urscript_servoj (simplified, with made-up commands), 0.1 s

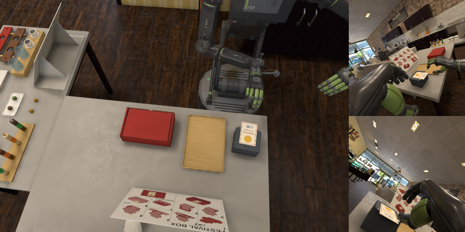R joints 22 7 -68 94 -71 -73 86, 500 30 921, 85 -6 -53, 52 -5 85, 29, tips 15 25 125, 23 69 125, 6 69 125, -10 40 66, -22 39 60. L joints 4 63 8 105 115 -62 -35, 431 300 1043, 12 -51 -85, -65 60 -46, 67, tips 15 -6 124, 21 -88 126, 4 -88 125, -12 -88 122, -28 -90 109. Torso joints 458. Base. Camera 1122 -227 2011, -43 -10 -90, -14 99 -4
right: servoj([0.3797, 0.1259, -1.1879, 1.6487, -1.2361, -1.2697, 1.5056])
right: rq_move(177)
right: set_thumb([0.015, 0.025, 0.125])
right: set_index([0.023, 0.069, 0.125])
right: set_middle([0.006, 0.069, 0.125])
right: set_ring([-0.010, 0.040, 0.066])
right: set_little([-0.022, 0.039, 0.060])
left: servoj([0.0707, 1.0955, 0.1445, 1.8399, 2.0092, -1.0867, -0.6196])
left: rq_move(77)
left: set_thumb([0.015, -0.006, 0.124])
left: set_index([0.021, -0.088, 0.126])
left: set_middle([0.004, -0.088, 0.125])
left: set_ring([-0.012, -0.088, 0.122])
left: set_little([-0.028, -0.090, 0.109])
set_torso([0.458])
set_base([0.000, 0.000, 0.0000])

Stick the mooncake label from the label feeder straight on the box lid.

right: servoj([0.3832, 0.1231, -1.1875, 1.6151, -1.2424, -1.2594, 1.5346])
right: set_middle([0.007, 0.069, 0.125])
right: set_ring([-0.010, 0.040, 0.067])
right: set_little([-0.021, 0.039, 0.060])
left: rq_move(75)
left: set_thumb([0.015, -0.005, 0.124])
left: set_index([0.021, -0.087, 0.126])
left: set_middle([0.004, -0.087, 0.125])
